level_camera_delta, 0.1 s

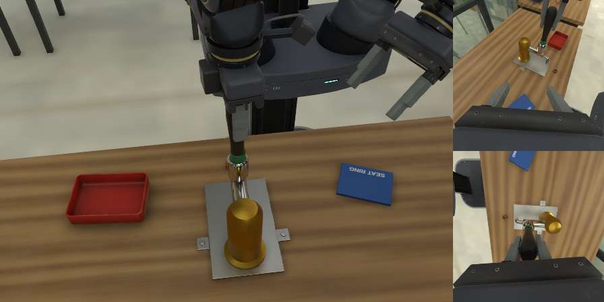R -1 433 459, 0 100 0, 24 0 -97, 29. L 217 437 521, -61 72 -33, -48 0 88, 79. Camera 658, -3 73 68, 100 4 0

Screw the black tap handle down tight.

R500502500500560500490 L500500500500500500500
